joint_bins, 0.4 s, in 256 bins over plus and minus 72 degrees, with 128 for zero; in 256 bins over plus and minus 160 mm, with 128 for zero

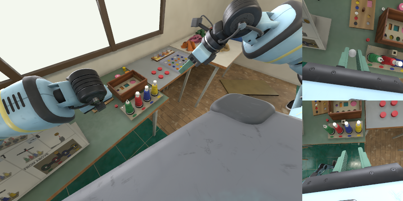R joints 106 86 -61 130 -86 81 20, 414 -353 1122, 45 20 -87, 42 -91 1, 32. L joints 104 15 -84 105 -125 102 99, 508 31 1003, 48 13 -87, 25 -97 -1, 21. Torso joints 453. Base. Head -30 50. Camera 152 -39 1364, 56 -32 -77, -50 -87 0

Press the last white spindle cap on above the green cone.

128 128 128 128 128 128 128 74 127 99 123 92 124 120 125 0 128 128 128 128 128 128
